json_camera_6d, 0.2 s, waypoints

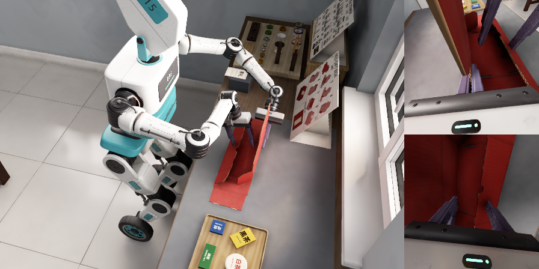R 185 37 1651, 30 72 63, -89 -3 45, 81. L 275 50 1694, -28 96 -10, -94 -25 21, 3. Base. Camera 1298, 2 -68 -74
{"right": {"position": [0.185, 0.037, 1.651], "rotation": [-0.344, 0.694, -0.633, -0.891, -0.028, 0.453], "gripper": 0.081}, "left": {"position": [0.275, 0.050, 1.694], "rotation": [-0.178, -0.152, -0.972, -0.944, -0.254, 0.213], "gripper": 0.003}, "base": [0.000, 0.000, 0.000]}

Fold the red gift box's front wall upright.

{"right": {"position": [0.175, 0.031, 1.645], "rotation": [-0.346, 0.685, -0.642, -0.888, -0.017, 0.460], "gripper": 0.080}, "left": {"position": [0.272, 0.051, 1.698], "rotation": [-0.189, -0.151, -0.970, -0.936, -0.271, 0.225], "gripper": 0.000}, "base": [0.000, 0.000, 0.000]}
